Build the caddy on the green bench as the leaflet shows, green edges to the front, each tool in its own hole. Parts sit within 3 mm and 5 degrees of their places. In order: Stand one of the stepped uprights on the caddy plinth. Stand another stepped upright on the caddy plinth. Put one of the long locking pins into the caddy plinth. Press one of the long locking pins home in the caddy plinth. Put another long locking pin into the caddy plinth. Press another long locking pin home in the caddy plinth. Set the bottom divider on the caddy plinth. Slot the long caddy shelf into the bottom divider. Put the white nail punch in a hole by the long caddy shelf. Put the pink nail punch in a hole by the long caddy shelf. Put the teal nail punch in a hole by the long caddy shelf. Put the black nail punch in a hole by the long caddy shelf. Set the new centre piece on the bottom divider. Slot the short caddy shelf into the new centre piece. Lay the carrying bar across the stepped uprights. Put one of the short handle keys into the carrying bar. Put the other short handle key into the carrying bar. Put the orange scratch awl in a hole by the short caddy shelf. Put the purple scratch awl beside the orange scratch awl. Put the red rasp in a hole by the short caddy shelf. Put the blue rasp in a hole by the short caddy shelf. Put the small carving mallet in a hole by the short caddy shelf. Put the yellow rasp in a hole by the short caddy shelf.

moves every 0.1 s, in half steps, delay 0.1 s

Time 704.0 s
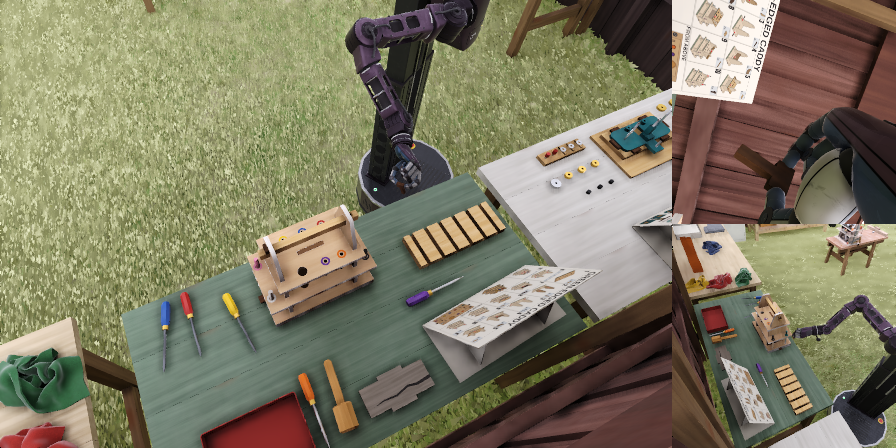C561 R541748417448531421575473440011t514522591i515554592m505537553r491535547l482535543e520704517

R455466469480530517500
R455466469482532518500
R455466469481532520500
R455468469481532520500
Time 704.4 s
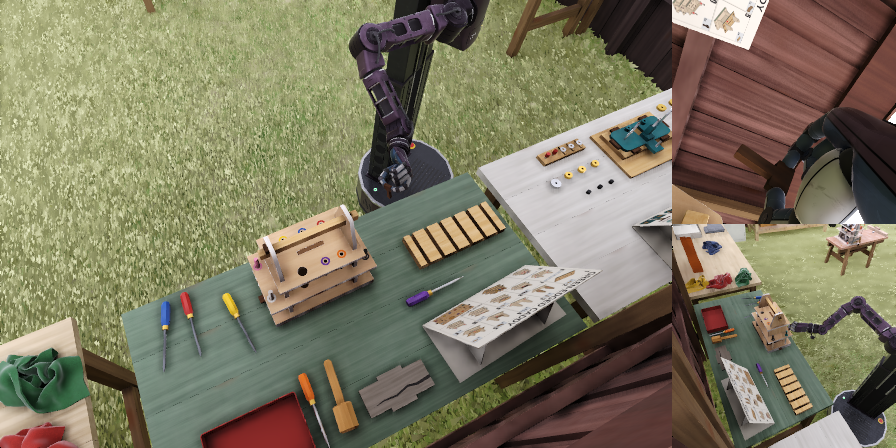C561 R530740410429514431564473428011t514522591i515554592m505537553r491535547l482535543e523705511

R460468473483532521500
R464468478485532521500
R463470479487530522500
R460480478489528521500
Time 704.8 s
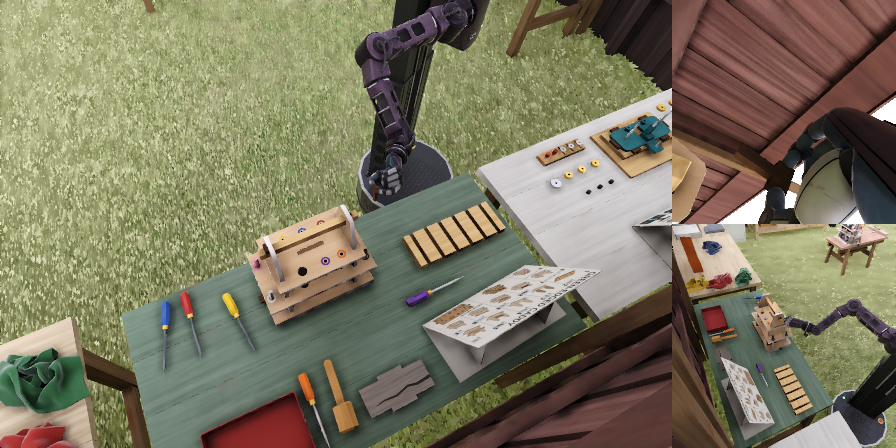C561 R521734406415496447552473419011t514522591i515554592m505537553r491535547l482535543e527707504

R456502476492520516500
R459522479
R475520487
hold
